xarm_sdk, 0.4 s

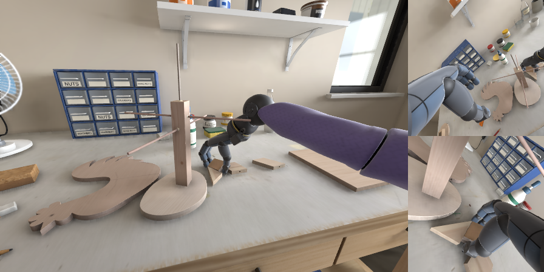R 634 -141 16, 2 3 -100, 79 61 3, 42, tips 17 8 106, 26 66 106, 7 66 106. L 476 102 399, 0 0 -100, -100 0 0, 52, tips 17 -6 106, 26 -74 107, 7 -74 107. Camera 244 -20 248, 92 -20 -33, -22 -98 0
right.set_servo_cartesian([634.1, -140.8, 16.3, 178.0, -0.4, 127.9])
right.set_gripper_position(434)
right.move_thumb(16.9, 7.8, 105.7)
right.move_index(26.3, 65.6, 106.4)
right.move_middle(7.2, 65.6, 106.5)
left.set_servo_cartesian([476.1, 102.2, 399.2, 179.9, 0.1, -89.9])
left.set_gripper_position(538)
left.move_thumb(16.8, -6.4, 105.7)
left.move_index(26.3, -74.3, 106.6)
left.move_middle(7.2, -74.3, 106.6)

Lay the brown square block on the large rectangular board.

right.set_servo_cartesian([634.4, -141.4, 18.8, 178.1, -2.0, 127.9])
right.set_gripper_position(275)
right.move_thumb(17.9, 22.6, 104.7)
right.move_index(26.3, 54.6, 104.4)
right.move_middle(7.2, 58.6, 105.4)
left.set_servo_cartesian([476.2, 102.1, 399.2, 179.9, 0.1, -89.9])
left.set_gripper_position(542)
left.move_thumb(17.0, -6.1, 105.8)
left.move_index(26.3, -74.0, 106.7)
left.move_middle(7.2, -74.0, 106.7)
